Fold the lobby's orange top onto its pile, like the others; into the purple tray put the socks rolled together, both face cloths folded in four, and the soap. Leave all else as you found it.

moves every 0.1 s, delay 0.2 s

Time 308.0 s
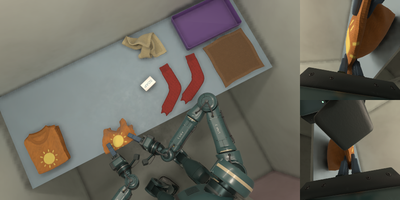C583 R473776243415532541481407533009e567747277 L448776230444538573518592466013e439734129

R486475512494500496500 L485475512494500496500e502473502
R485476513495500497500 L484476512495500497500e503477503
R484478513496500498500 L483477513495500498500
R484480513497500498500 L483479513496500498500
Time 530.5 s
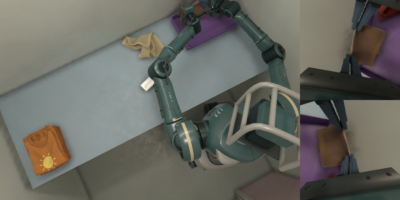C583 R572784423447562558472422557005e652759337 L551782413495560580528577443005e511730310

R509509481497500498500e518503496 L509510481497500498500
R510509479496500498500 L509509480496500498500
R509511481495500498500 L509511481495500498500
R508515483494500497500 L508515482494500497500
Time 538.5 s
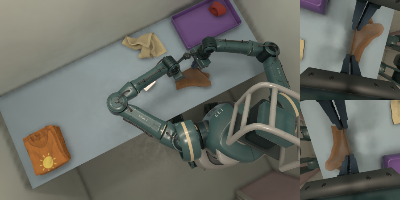C583 R561799336486597481455511588005e642756339 L540797326532595504545489411005e466733274

R486516523505500502500 L486516524505500502500
R487514522505500502500 L488514523505500502500
R488511521504500503500 L489511521504500502500
R491509516503500502500 L491509516503500502500
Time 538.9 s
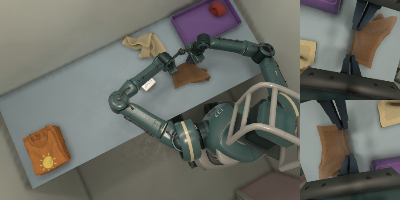C583 R555806347484598487454504589004e637757338 L534804336530595510545496411005e468737277

R494506511503500501500 L494506511503500502500
R497503506 L497503506502500501500
hold
R500500500
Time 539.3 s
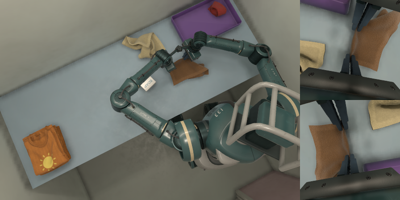C583 R552809352482598491454500589004e634758338 L531807341528595514545500411005e469738278

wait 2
R500500500500500501500
R499500501500500501528 L499500501500500500521
R499500503500501500500 L498500503
R498500505500501500500 L497500505
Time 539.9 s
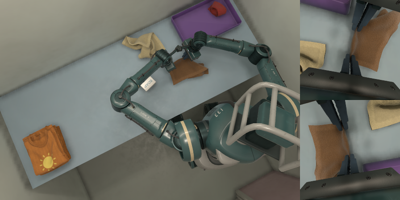C583 R552809352481598491454500589008e634758338 L531807342528595514545500411007e469738278

R498500505 L497500505e501496502
R498500504 L498500504
hold
hold
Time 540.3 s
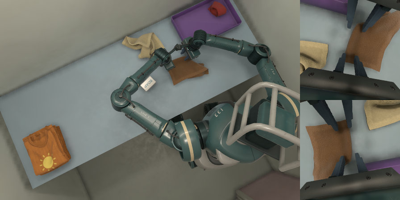C583 R551809354481598491455500589032e633757337 L530807344528595514545500411026e469737279

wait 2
R502488499 L501493499501500500500
R504477498500501500500 L501487498
R507477497500506500500 L502485496500501501500
R509485496499512499500 L502487494500503501500
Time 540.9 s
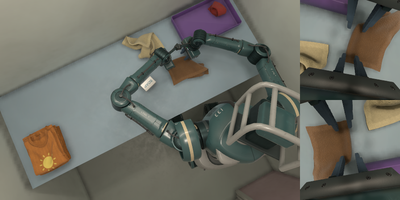C583 R552805354481598491455500589032e634755338 L530805343528595514545500411026e469736278

R511491495499515499500e513495503 L502491494500505502500
R513493495500516499500 L502495492499507502500
R514495495500516499500 L502497491499508502500
R515496494500517499500 L501498491499508502500
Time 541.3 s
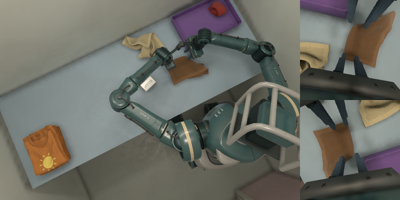C583 R556799352481598494472500596032e640754339 L531800341526596513540501408026e468734278

R516496494500517499500 L501498490499508502500
R516497493500516500500 L502498489499509503500
R515498493499516500500 L502498489500508503500
R514498492499517499500 L501499489500508502500
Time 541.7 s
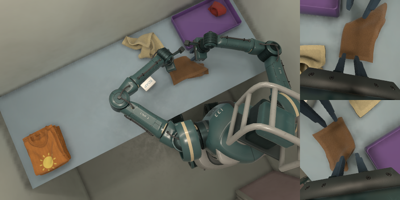C583 R563797349481598499497500600032e647754339 L532799336525597508528501404026e468733277

R513498492500517499500 L500500489499508502500
R512499492500517499500 L501499489499508502500
R510500491499516499500 L502499489499508502500
R509501490499516499500 L502500490499508502500
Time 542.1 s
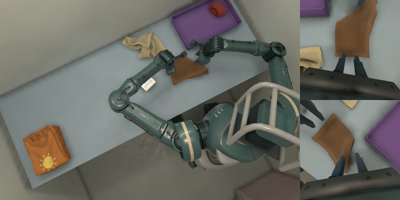C583 R568796346482598504522500598032e652755339 L532799332522597505516501401026e467733277

R508502490499517499500 L502500490499508502500
R508502490498517498500e503500500 L503500490500509503500
R508503491498516498500e501498500 L503500491500508503500e502495502
R508504491498516499500e502504498 L503500492500508502500e502495503
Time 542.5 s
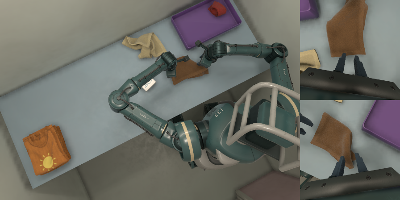C583 R572797341485599507546501589032e654757338 L533799327519598501504501400026e468732277

R508505490498517499500e502508497 L503502493500508502500
R508506490498517498500e501506498 L503505492500508502500
R507506489498516498500 L504507492500508502500
R507507490498516499500 L504508492500509502500
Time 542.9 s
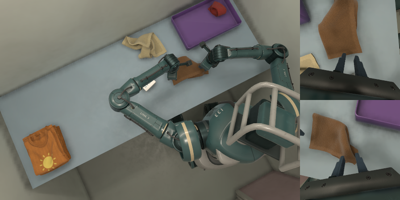C583 R576799337489599507566501575032e654759337 L534800324515599500491501400026e468731278

R506508490498516499500 L504509492500509502500
R506509490498516498500 L504510493500508501500
R506509490499515498500 L503511494500507501500
R505508491499514499500 L503510495500507502500
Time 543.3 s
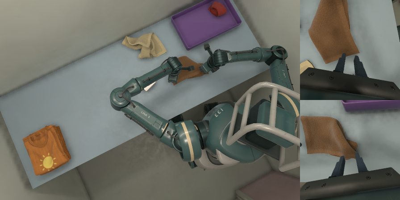C583 R579802333494600507582501557032e655762336 L536803320512599498479501402026e469733279

R504507493499511499500 L503508496500505502500
R503505495499507500500 L502505497500504501500
R501503497499503500500 L501503498
R500500499500501500500 L500501499
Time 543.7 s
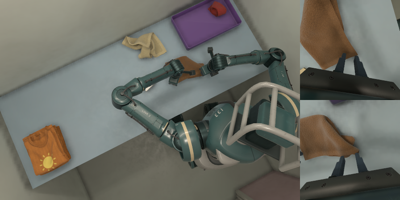C583 R581805329497600507592500540032e655765335 L537807318510600497470500405026e470734281

R500500500
hold
hold
R500503501 L500502500
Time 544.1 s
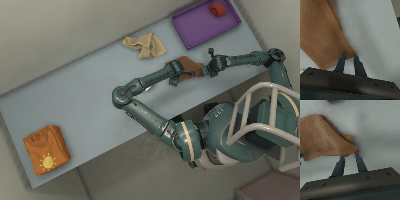C583 R581806328497600507592500538032e655765334 L537808318510599497469500405026e470734281

R500507501 L500505500
R500512501 L501508500
R501515500 L501509500
R501514500 L501509499
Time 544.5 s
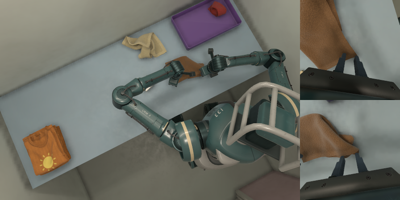C583 R581809329497600506592500538032e656766334 L538810318510600497469500405026e471735281

R500512501 L500508499
R500510501 L500506500
R500508501 L500505500
R500504500
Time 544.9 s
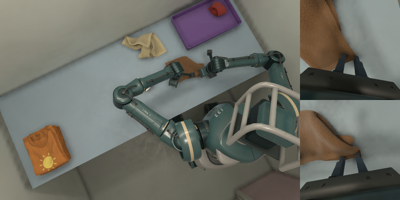C583 R581814329497600507592500539032e656768333 L538813318509600497469500405026e471737282

L500501500500500499500
hold
hold
hold
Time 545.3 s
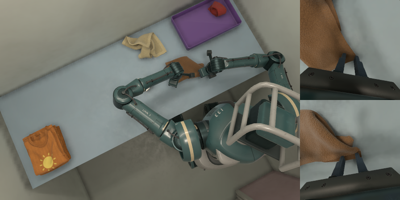C583 R581815329497600507592500538032e657769332 L538814318510599497469501405026e471737281

L500501500
R500502500 L500502500
hold
L501502500
R500502500
L500502500
hold
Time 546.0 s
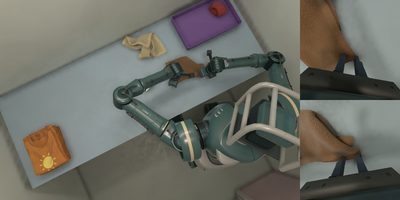C583 R581815329497600507592501538032e657769332 L538814318510599497469501405026e471738281

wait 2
R500502500499500499497 L500502500499500500497
hold
R501503500500500499497 L500503499
L500503499500500500497
R501502500500500499497
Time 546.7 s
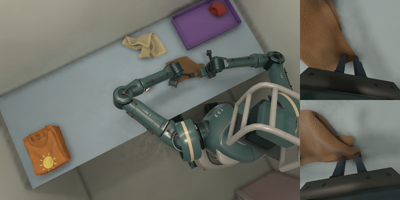C583 R581815329497600506592501538027e656769332 L538814318510599497469501405023e471738281

L499502499499500501497
R501503500500500499497
L500503499499500500497
R501502500499500499497
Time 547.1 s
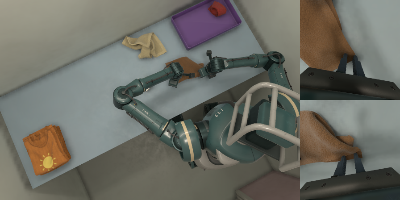C583 R581815329497600507592500539022e656769332 L538814318510599497469501405017e471738282

L499503499500500500497
R501503501500500499497
L499503499499500500497
R501502500500500499497
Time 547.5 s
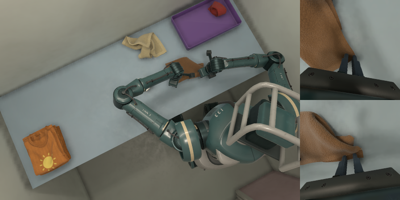C583 R581815329497600506592501539017e656769332 L538814318510599498469501405013e471738281

L499503499499500501497
R502503501500500499497
L500502499499500500497
R501502501500500499497
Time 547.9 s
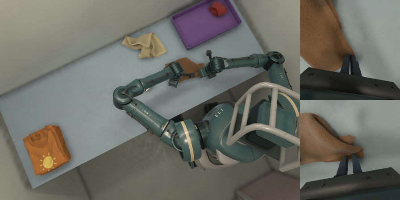C583 R581815329497600507592501539013e656769332 L538814318510599498469501405005e471738282

L499503499
R502503501499501499497
hold
R501502501500500499497
